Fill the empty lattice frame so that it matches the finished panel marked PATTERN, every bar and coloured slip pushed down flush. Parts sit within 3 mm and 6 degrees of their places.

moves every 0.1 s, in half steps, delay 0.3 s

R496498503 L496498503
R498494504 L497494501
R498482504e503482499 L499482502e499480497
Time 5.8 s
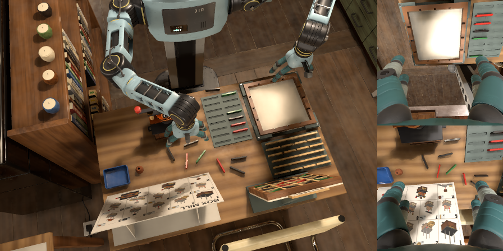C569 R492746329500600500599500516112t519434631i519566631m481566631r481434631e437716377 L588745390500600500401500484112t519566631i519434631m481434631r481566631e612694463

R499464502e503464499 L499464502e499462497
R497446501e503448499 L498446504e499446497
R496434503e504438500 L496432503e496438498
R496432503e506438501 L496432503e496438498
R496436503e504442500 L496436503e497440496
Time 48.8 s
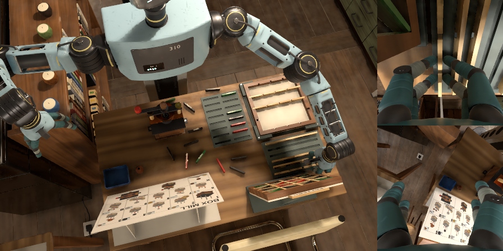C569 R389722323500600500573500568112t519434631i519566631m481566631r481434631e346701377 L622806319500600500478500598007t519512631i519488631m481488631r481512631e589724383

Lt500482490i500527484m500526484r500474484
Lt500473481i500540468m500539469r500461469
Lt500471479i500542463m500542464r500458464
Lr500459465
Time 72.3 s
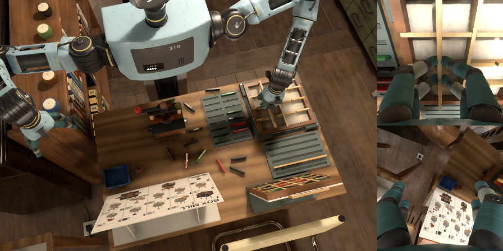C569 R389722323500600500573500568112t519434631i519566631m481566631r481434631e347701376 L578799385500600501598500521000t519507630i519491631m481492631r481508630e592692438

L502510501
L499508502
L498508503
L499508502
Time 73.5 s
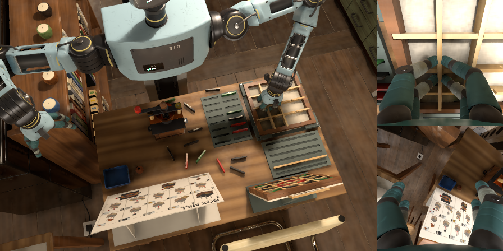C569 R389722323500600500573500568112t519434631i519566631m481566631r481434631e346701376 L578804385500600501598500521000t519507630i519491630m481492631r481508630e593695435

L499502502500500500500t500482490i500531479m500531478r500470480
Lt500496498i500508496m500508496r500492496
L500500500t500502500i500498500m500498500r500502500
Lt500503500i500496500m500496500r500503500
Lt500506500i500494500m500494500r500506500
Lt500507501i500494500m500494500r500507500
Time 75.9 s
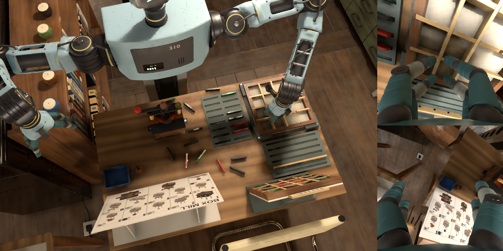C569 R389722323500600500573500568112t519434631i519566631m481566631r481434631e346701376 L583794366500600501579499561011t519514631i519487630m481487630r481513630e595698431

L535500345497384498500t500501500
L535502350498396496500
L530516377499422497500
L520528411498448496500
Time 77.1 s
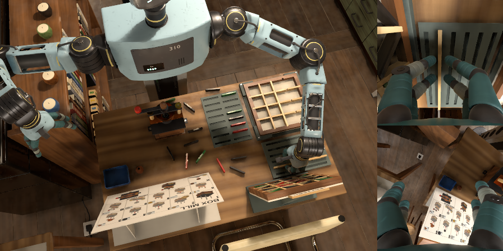C569 R389722323500600500573500568112t519434631i519566631m481566631r481434631e346701377 L594799319500600501477500597013t519515631i519486631m481486631r481514631e594720392

L525502509
L548504514499500502500
L568508516
L569510517
L553514514
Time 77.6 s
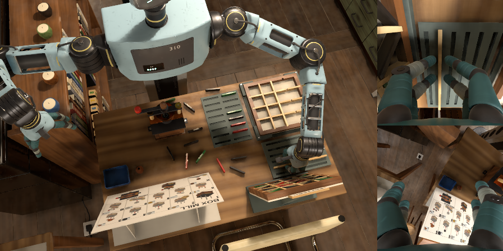C569 R389722323500600500573500568112t519434631i519566631m481566631r481434631e346701377 L595799319501600500478500597013t519515631i519486631m481486631r481514631e594720392

L530518509
L511522505
L502524501
L499522502
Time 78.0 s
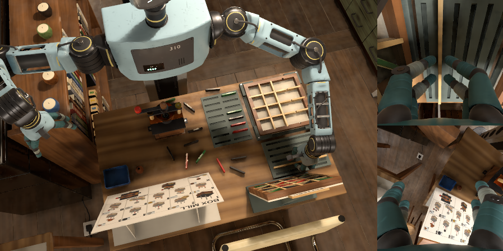C569 R389722323500600500573500568112t519434631i519566631m481566631r481434631e346701377 L605801322499600500477500597013t519515631i519486631m481486631r481514631e594720393

L499518502
hold
hold
hold
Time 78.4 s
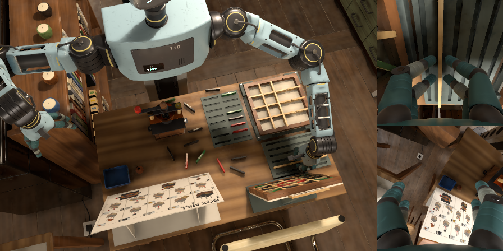C569 R389722323500600500573500568112t519434631i519566631m481566631r481434631e346701377 L607805322500600500477500597013t519515631i519486631m481486631r481514631e593722392

Lt500495500i500504500m500505500r500496500
hold
Lt500495500i500505500m500506500r500495500
Lt500495500i500505500m500506500r500495500
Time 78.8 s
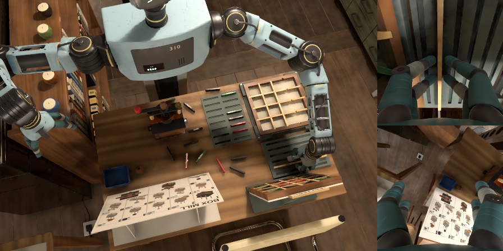C569 R389722323500600500573500568112t519434631i519566631m481566631r481434631e346701377 L607806322500600500478500597011t519514631i519486631m481486631r481514631e593722392

Lt499500500i500500501m500501500r500495500
L499500502t500493497i500510496m500511495r500491496
Lt500482489i500527483m500528482r500474484
Lt500472481i500540468m500541467r500462469
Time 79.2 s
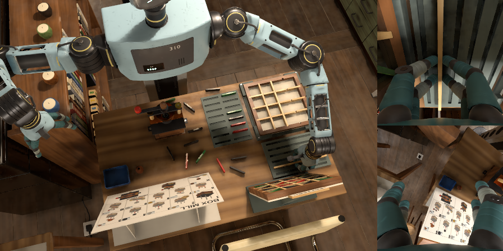C569 R389722323500600500573500568112t519434631i519566631m481566631r481434631e346701377 L607806322500600500478500597004t519510632i519489632m481490632r481510631e593722392

Lt500471480i500541464m500543463r500460465
Li500541465r500461466
hold
Lr500461467
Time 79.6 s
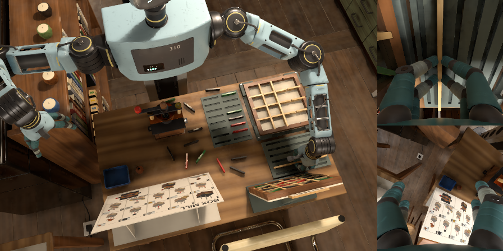C569 R389722323500600500573500568112t519434631i519566631m481566631r481434631e346701377 L607806322500600500478500597000t519507630i519491631m481491631r481508630e593722392

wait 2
L501478503
L501456506500504500500
L500434526500516500500
L497424554500532500500
L497434599500560500500
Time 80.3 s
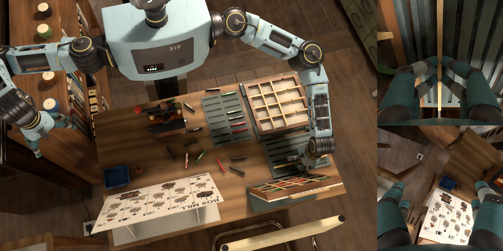C569 R389722323500600500573500568112t519434631i519566631m481566631r481434631e346701377 L607803322500600500478500598000t519507630i519491631m481491631r481507630e594721393

L499452638500586500500
L497472663502608501500t500473482
L497486675502622501500
L495494678503628502500
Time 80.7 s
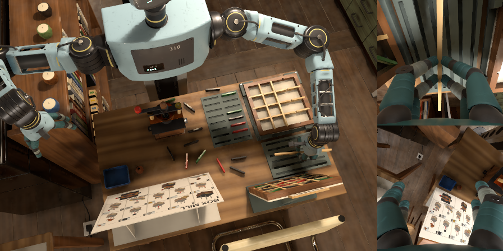C569 R389722323500600500573500568112t519434631i519566631m481566631r481434631e346701377 L607793335501600499506501600000t519507630i519491631m481491631r481507630e598713407

L495498678503630502500e468418626
L494500680503624502500
L494506673502612501500
L494520645502584501500
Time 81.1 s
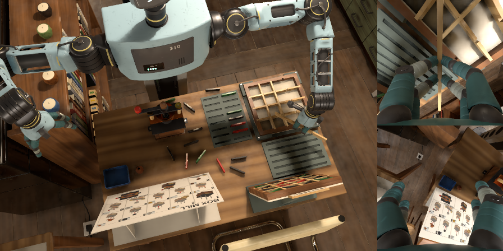C569 R389722323500600500573500568112t519434631i519566631m481566631r481434631e347701377 L607791363501600499568500573000t519507630i519491631m481491631r481507630e596699429

L495534606502556501500
L497532562502530501500
L498524529502514501500
hold
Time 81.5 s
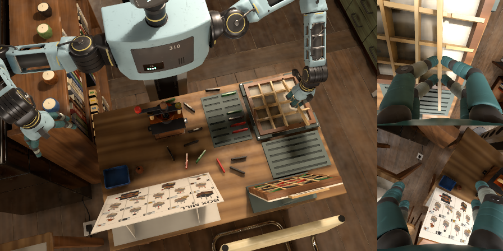C569 R389722323500600500573500568112t519434631i519566631m481566631r481434631e347701376 L606793385501600499595499532000t519507630i519491631m481491631r481507630e590690442

hold
hold
hold
L499502502
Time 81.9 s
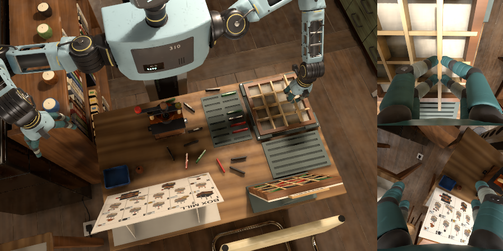C569 R389722323500600500573500568112t519434631i519566631m481566631r481434631e346701377 L606797391500600500597500522000t519507630i519491631m481491631r481507630e589689443

L499506502
L499510502500502500500
L499512502
L499514502t500474483i500541464m500542463
L499514502
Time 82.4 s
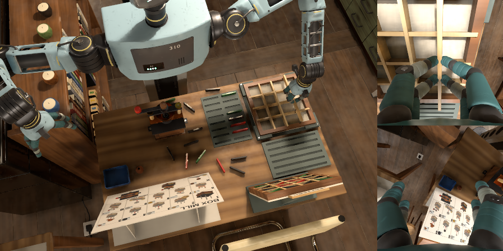C569 R389722323500600500573500568112t519434631i519566631m481566631r481434631e346701377 L606798391500600500597500522000t519507630i519491631m481491631r481507630e589689443

L499514502
L500514500
L500514500
L499510502
